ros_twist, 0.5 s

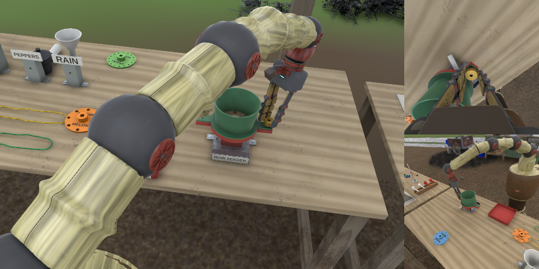R 675 -437 118, -13 16 -98, -80 -59 1, 30. Camera -123 -202 829, 71 -3 -71, 2 -100 5

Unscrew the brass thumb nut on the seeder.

twist: {linear: {x: -0.002, y: 0.000, z: -0.001}, angular: {x: -0.01, y: 0.00, z: -1.56}}
gripper: {position: 0.045}
